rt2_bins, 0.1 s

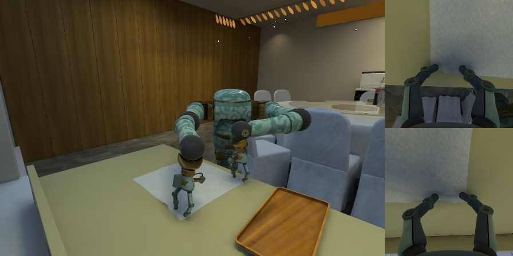R 615 -214 811, 18 -18 -97, 72 70 0, 28, tips 0 -20 96, 0 19 97. L 427 -21 810, 0 0 -100, -72 -69 0, 28, tips 0 20 97, 0 -19 97. Camera 1083 -163 1152, -97 -4 -24, -3 100 -1

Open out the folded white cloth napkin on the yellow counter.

0 128 128 128 128 128 128 168 128 128 128 128 128 128 128 128 128 128 128 128 170 128 128 128 128 128 128
